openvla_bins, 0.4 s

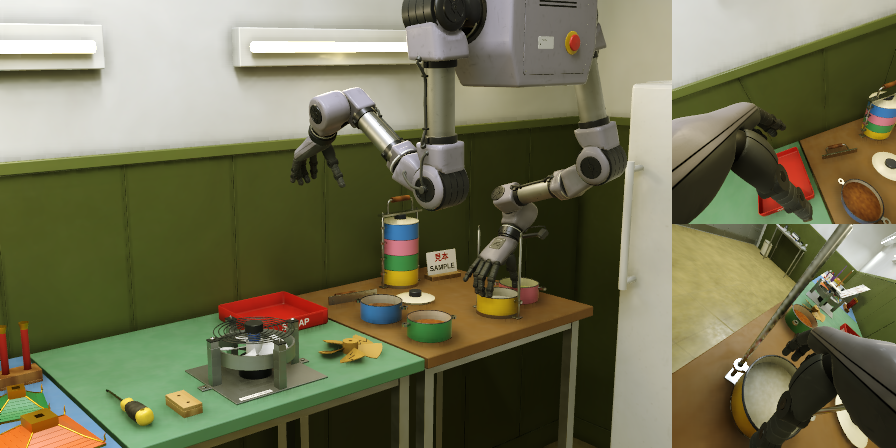R 431 173 2118, -1 98 19, -73 13 -68, 96, tips 19 -20 119, 26 101 122, 5 103 122, -15 98 121, -43 117 91. L -26 -108 1945, 25 87 43, 65 18 -74, 96, tips 15 12 123, 26 -105 124, 5 -106 125, -16 -106 122, -40 -102 103. Base. Camera 664, -1 -98 -20

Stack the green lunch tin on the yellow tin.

144 61 111 128 110 122 255 125 119 122 129 138 126 128 139 124 126 143 124 126 133 122 128 128 128 128 128 128 255 128 128 128 128 128 128 128 128 128 128 128 128 128 128 128 128 128 128
